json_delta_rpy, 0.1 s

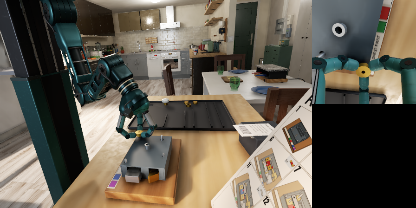R 459 -176 865, 2 1 -100, -97 24 -2, 22, tips 0 -20 136, 16 9 136, -17 10 136. Base. Camera 698 -647 1154, -32 89 -33, 95 32 -7

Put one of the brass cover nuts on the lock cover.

{"arm": {"position": {"x": 0.4, "y": 0.1, "z": -0.4}, "rotation": {"roll": -0.3, "pitch": 0.4, "yaw": 5.2}, "grip": 0.16, "thumb": {"thumb_x": 0.0, "thumb_y": -1.1, "thumb_z": -0.3}, "index": {"index_x": 1.6, "index_y": 1.7, "index_z": 0.1}, "middle": {"middle_x": -1.8, "middle_y": 1.5, "middle_z": -0.4}}}
